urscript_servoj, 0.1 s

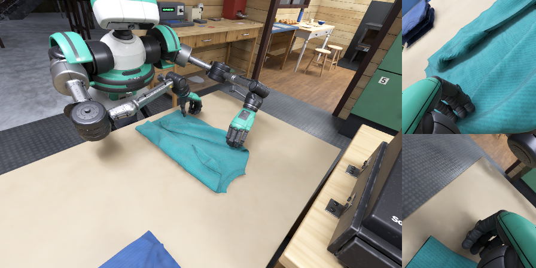R joints 87 16 -81 114 77 -64 -3, 333 155 820, 0 0 -100, -13 99 0, 28, tips 15 25 124, 21 69 125, 4 69 125, -13 69 122, -28 71 110. L joints 78 41 -53 78 95 -80 -53, 603 161 820, 0 0 -100, -15 99 0, 38, tips 15 -20 124, 21 -73 125, 4 -73 125, -13 -73 122, -28 -75 109. Torso joints 143. Base. Camera 924 -430 1331, -51 61 -61, 71 69 9
servoj([1.5198, 0.2731, -1.4087, 1.9817, 1.3411, -1.1134, -0.0445]) # right
rq_move(180) # right
set_thumb([0.015, 0.025, 0.124]) # right
set_index([0.021, 0.069, 0.125]) # right
set_middle([0.004, 0.069, 0.125]) # right
set_ring([-0.013, 0.069, 0.122]) # right
set_little([-0.028, 0.071, 0.110]) # right
servoj([1.3627, 0.7115, -0.9292, 1.3604, 1.6643, -1.3885, -0.9265]) # left
rq_move(155) # left
set_thumb([0.015, -0.020, 0.124]) # left
set_index([0.021, -0.073, 0.125]) # left
set_middle([0.004, -0.073, 0.125]) # left
set_ring([-0.013, -0.073, 0.122]) # left
set_little([-0.028, -0.075, 0.109]) # left
set_torso([0.143])
set_base([0.000, 0.000, 0.0000])

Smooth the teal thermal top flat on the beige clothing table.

servoj([1.5138, 0.2742, -1.4136, 1.9789, 1.3350, -1.1079, -0.0485]) # right
rq_move(178) # right
set_index([0.021, 0.068, 0.126]) # right
set_little([-0.028, 0.071, 0.109]) # right
servoj([1.3532, 0.7128, -0.9301, 1.3631, 1.6603, -1.3787, -0.9258]) # left
rq_move(154) # left
set_base([0.000, 0.000, 0.0001])
